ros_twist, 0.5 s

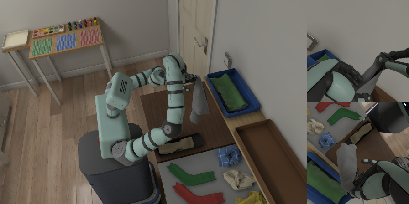R 510 -50 1369, 91 12 -39, -40 18 -90, 0, tips 11 35 105, 18 39 104, 2 39 106. L 490 -38 1293, 37 -93 -4, -93 -37 -1, 24, tips 12 -21 104, 18 -57 105, 4 -58 105. Base. Camera 181 -884 2262, 8 64 -76, 97 -22 -9

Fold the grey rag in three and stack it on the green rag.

right_twist: {linear: {x: 0.000, y: -0.001, z: 0.000}, angular: {x: 0.00, y: 0.00, z: 0.00}}
right_gripper: {position: 0.000}
right_thumb: {thumb_x: 0.000, thumb_y: 0.000, thumb_z: 0.000}
right_index: {index_x: 0.000, index_y: 0.000, index_z: 0.000}
right_middle: {middle_x: 0.000, middle_y: 0.000, middle_z: 0.000}
left_twist: {linear: {x: 0.002, y: -0.036, z: -0.004}, angular: {x: 0.00, y: 0.00, z: 0.00}}
left_gripper: {position: 0.024}
left_thumb: {thumb_x: 0.000, thumb_y: 0.000, thumb_z: 0.000}
left_index: {index_x: 0.000, index_y: 0.000, index_z: 0.000}
left_middle: {middle_x: 0.000, middle_y: 0.000, middle_z: 0.000}
cmd_vel: {linear: {x: 0.000, y: 0.000}, angular: {z: 0.000}}
